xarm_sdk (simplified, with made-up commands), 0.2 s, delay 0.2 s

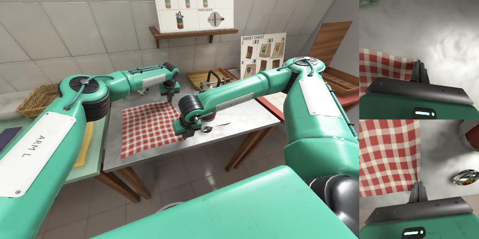R 441 -150 15, 18 0 -98, 0 -100 -1, 2. L 731 -149 15, 21 0 -98, 0 -100 0, 2. Base. Camera 130 -26 484, 65 -21 -73, -30 -95 0
right.set_servo_cartesian([441.4, -149.5, 14.7, -179.7, -10.5, -0.3])
right.set_gripper_position(14)
left.set_servo_cartesian([731.3, -148.9, 14.8, 179.9, -12.3, 0.0])
left.set_gripper_position(14)
base.move(0.0, 0.0, 0.0)

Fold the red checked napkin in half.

right.set_servo_cartesian([442.2, -143.1, 20.6, -180.3, -10.2, -0.1])
right.set_gripper_position(0)
left.set_servo_cartesian([732.1, -142.6, 19.4, 179.8, -12.1, 0.0])
left.set_gripper_position(0)
